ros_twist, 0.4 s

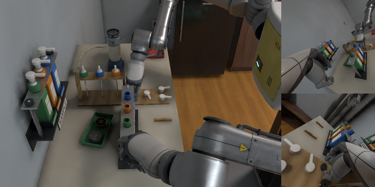R 596 -98 839, 15 0 -99, 17 99 2, 33, tips 14 26 134, 25 75 136, 7 75 136, -11 43 71. L 589 394 1063, 30 -30 -91, -64 64 -42, 29, tips 15 -28 134, 25 -73 135, 7 -73 135, -11 -43 72. Base. Camera 575 807 1638, 0 -75 -66, -100 2 -2

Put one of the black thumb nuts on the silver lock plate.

right_twist: {linear: {x: -0.002, y: 0.000, z: -0.028}, angular: {x: 0.00, y: 0.00, z: 0.00}}
right_gripper: {position: 0.033}
right_thumb: {thumb_x: 0.000, thumb_y: 0.000, thumb_z: 0.000}
right_index: {index_x: 0.000, index_y: 0.000, index_z: 0.000}
right_middle: {middle_x: 0.000, middle_y: 0.000, middle_z: 0.000}
right_ring: {ring_x: 0.000, ring_y: 0.000, ring_z: 0.000}
left_twist: {linear: {x: 0.000, y: 0.000, z: 0.000}, angular: {x: 0.00, y: 0.00, z: 0.00}}
left_gripper: {position: 0.029}
left_thumb: {thumb_x: 0.000, thumb_y: 0.000, thumb_z: 0.000}
left_index: {index_x: 0.000, index_y: 0.000, index_z: 0.000}
left_middle: {middle_x: 0.000, middle_y: 0.000, middle_z: 0.000}
left_ring: {ring_x: 0.000, ring_y: 0.000, ring_z: 0.000}
cmd_vel: {linear: {x: 0.000, y: 0.000}, angular: {z: 0.000}}
